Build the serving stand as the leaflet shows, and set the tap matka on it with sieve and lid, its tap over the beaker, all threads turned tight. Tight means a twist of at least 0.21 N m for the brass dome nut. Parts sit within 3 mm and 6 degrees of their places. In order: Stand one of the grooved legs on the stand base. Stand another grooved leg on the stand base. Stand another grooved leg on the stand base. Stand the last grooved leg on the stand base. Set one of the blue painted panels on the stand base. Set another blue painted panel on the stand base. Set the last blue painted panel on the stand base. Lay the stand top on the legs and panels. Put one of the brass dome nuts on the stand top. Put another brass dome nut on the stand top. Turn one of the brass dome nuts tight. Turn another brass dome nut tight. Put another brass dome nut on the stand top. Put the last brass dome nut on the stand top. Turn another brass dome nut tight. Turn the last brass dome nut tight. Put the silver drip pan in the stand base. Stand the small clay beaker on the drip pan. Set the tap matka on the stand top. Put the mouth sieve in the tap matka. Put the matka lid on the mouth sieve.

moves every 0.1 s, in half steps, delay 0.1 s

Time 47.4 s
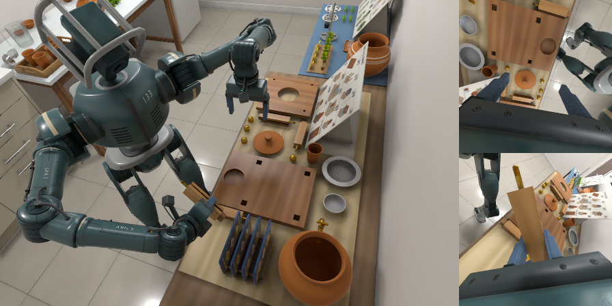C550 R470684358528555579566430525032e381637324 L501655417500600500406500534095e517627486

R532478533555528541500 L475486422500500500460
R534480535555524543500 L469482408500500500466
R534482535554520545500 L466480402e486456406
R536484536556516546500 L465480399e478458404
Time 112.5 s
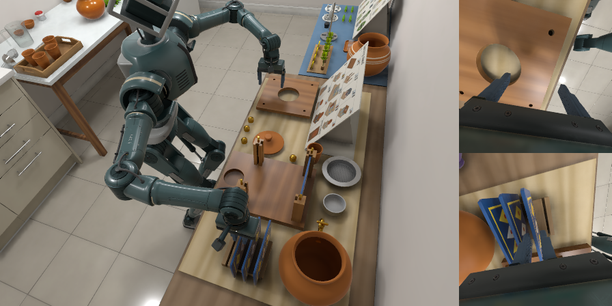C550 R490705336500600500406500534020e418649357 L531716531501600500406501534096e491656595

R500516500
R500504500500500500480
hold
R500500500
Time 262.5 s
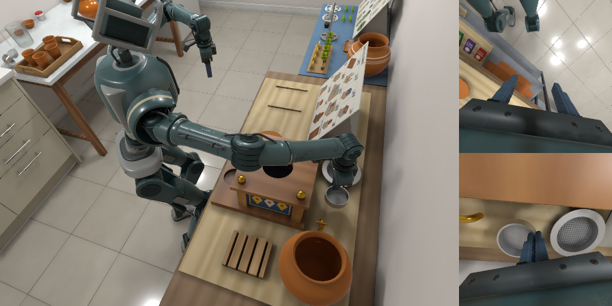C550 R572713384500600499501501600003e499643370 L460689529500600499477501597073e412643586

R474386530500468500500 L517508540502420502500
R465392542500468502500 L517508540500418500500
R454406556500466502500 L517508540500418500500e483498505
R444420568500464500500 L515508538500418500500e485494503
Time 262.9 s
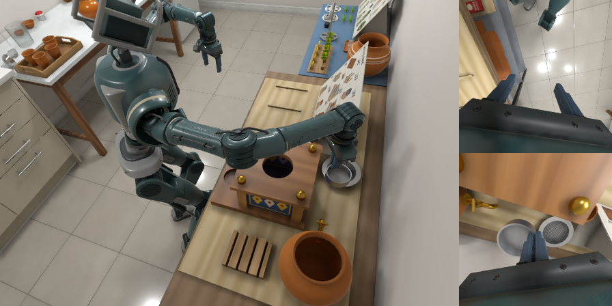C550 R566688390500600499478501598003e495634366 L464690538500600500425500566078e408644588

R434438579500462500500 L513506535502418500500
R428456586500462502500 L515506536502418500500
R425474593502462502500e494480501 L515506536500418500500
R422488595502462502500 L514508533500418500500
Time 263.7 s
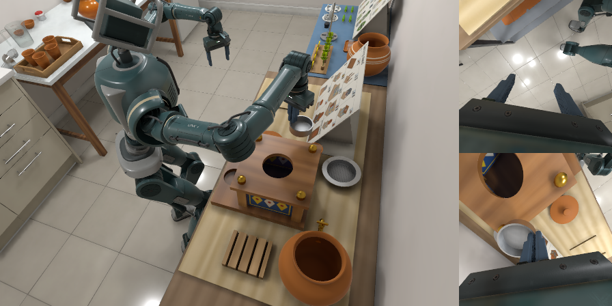C550 R536672427501600499428501569003e493625366 L471693553500600500413500451078e404644589

R420502596500458500500e517472548 L514508533500418500500
R420500598502458500500e519474557 L513506535500418500500
R420502596502458502500e522480563 L514506533502418500500
R422502595500458502500e520478573 L514508533502418500500
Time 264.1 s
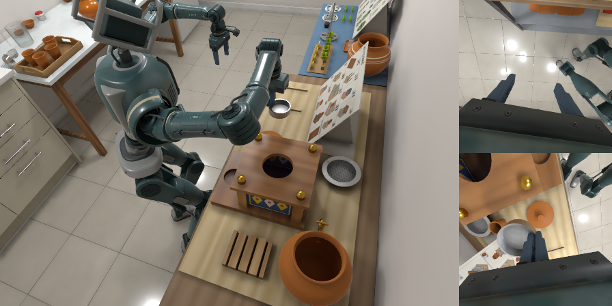C550 R519672448501600499410501544003e496620376 L474695561500600500457499410078e404645589

R422502597500458500500e517476581 L516508534500418498500
R420500596502460500500e514478586 L515506536500418498500
R420500594502460500500e511482592 L513506535500418500500
R422500595500460500500e505486599 L513506535500418500500
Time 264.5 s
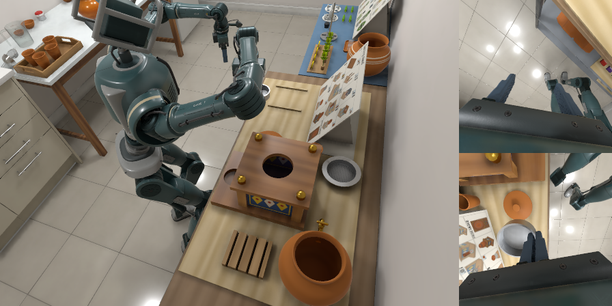C550 R502672468500600499401500514003e500615393 L477696568500600500517500401078e404645589

R422502595500460500500e498488602 L515508536500418500500
R422506595502462502500e492492604 L515508538500418500500
R423518593502462502500 L517508538502418500500
R425532589502464500500 L517508540502418500500
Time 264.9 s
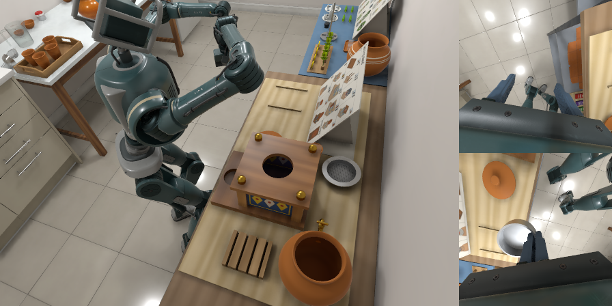C550 R485673489500600499401500484003e500612416 L480698576500600500571500429078e406646589

R431548584500466498500 L517508540500418500500e513496496
R438566578500466500500 L518506542500418500500
R451586564502466500500 L518506544500420500500
R462600548502468500500 L518510544500420500500
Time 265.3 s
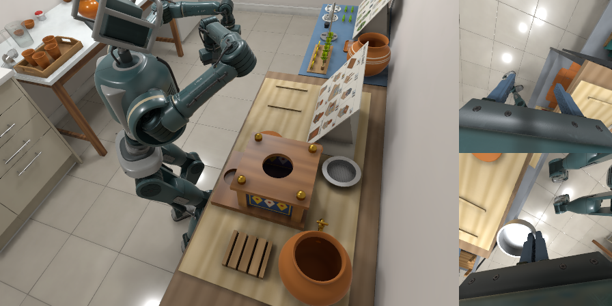C550 R469683507500600499409500458003e496617438 L484700585500600500599500483078e409645588

R475606532502472500500 L518508542502426498500
R486600520502476500500 L517508538502438498500
R494580509500482500500 L510504522500464500500
R500554502500488498500 L505502507500488500500
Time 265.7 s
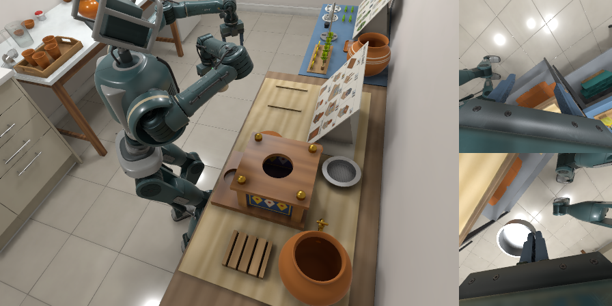C550 R463705515500600499420499440003e495630450 L487701594501600501593499537078e412646587

R500526500
R500508500 L500500500500500500500
hold
hold
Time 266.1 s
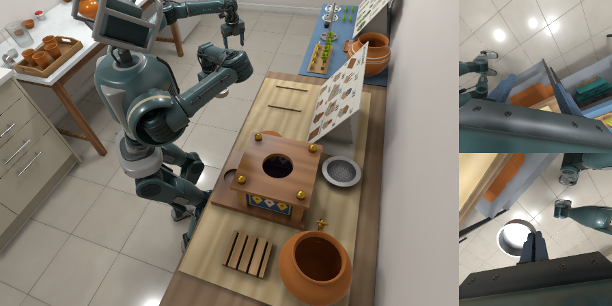C550 R463712516501600500424500435003e495634452 L488702595500600500591499542078e413647586

hold
hold
hold
L500498498
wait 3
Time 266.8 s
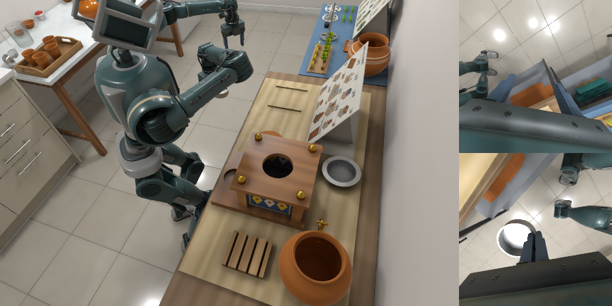C550 R463712516501600500424500435003e495634452 L488701595500600500591500542078e413647586

B500500496
B499499486
B497497472
B495495458
B494494446
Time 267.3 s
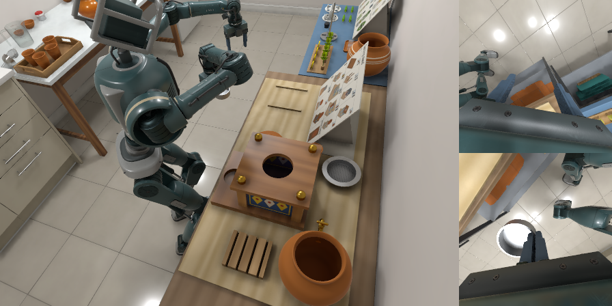C550 R465712512501600499421500439003e494634447 L493702591500600500592500538078e418647585

B493494437
B492493431
B492493427
B492493427
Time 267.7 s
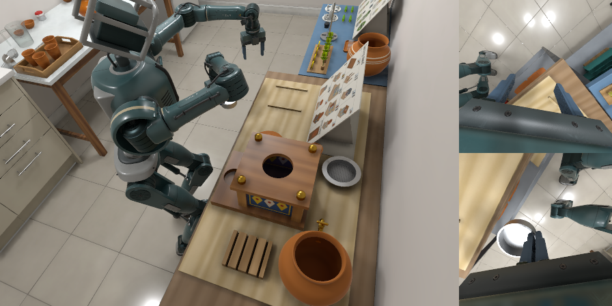C550 R472712495500600499411500454003e489634426 L515701567500600500598500521078e440647575

B492494431
B493494437
B495495446
B496496458
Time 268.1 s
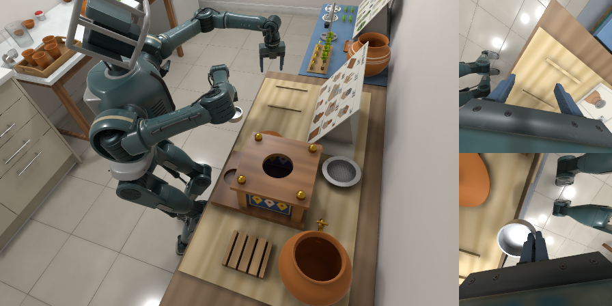C550 R477712475500600500404500474003e479634404 L533701536500600500600500500078e461647560

B497497471
B498498486
B500499492
B501498485
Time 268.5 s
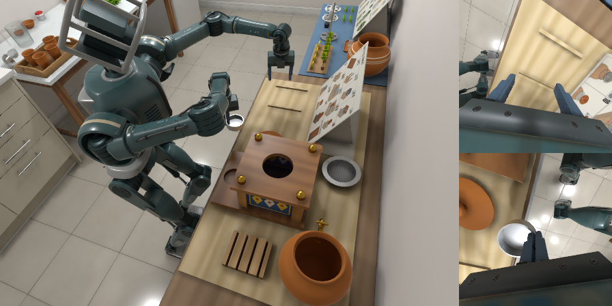C550 R477712466500600500401500483003e473634394 L539701521500600500600500491078e470647552

B501496470
B501493455
B502491443
B502490435
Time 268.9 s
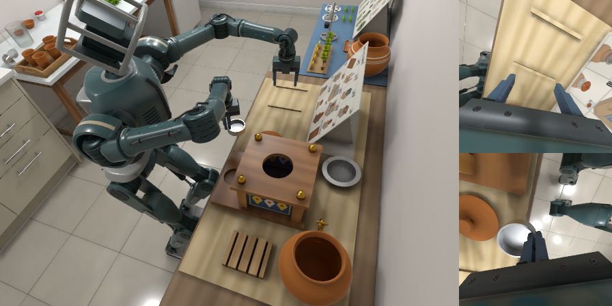C550 R479712457500600499400500491003e469634386 L545701508500600500598500483078e479647543

B502490430
B501490427
B501490428
B502490432
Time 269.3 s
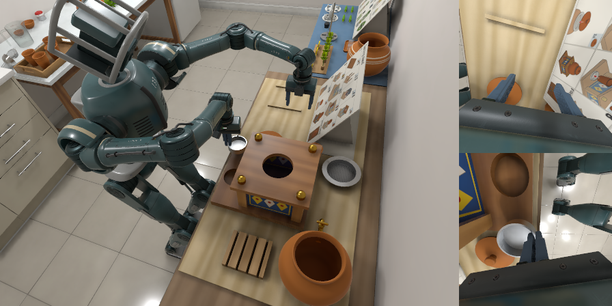C550 R479712434500600499401500512003e455634367 L554701470500600500593500463078e497647519

L500500502 B502491439
B501493449
B501495462
B501497476
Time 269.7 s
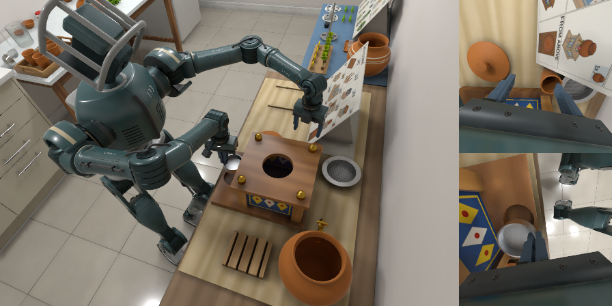C550 R475712414500600500405500530003e439634353 L556701435500600500584500446078e508647494

hold
hold
hold
hold
